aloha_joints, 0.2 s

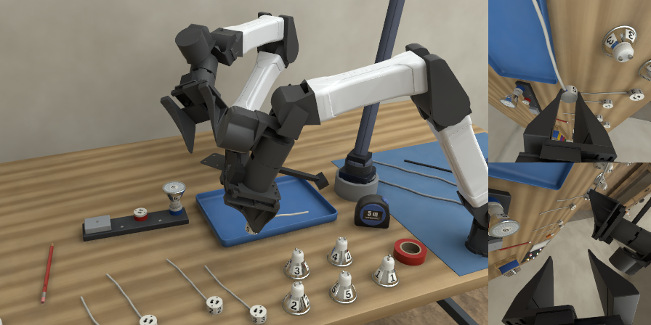R joints -1 -51 140 30 64 13, 294 -221 187, 79 42 -44, -25 88 40, 63. L joints 49 32 73 54 83 5, 344 -64 85, 15 -36 -92, 73 67 -15, 27. Camera 1015 349 643, -73 -48 -48, -55 83 0
[0.853, 0.553, 1.269, 0.936, 1.442, 0.082, 0.36, -0.018, -0.887, 2.446, 0.527, 1.118, 0.221, 0.84]

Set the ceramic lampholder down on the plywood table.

[0.884, 0.706, 1.082, 1.050, 1.506, -0.025, 0.22, 0.014, -0.665, 2.269, 0.738, 1.282, 0.146, 0.89]
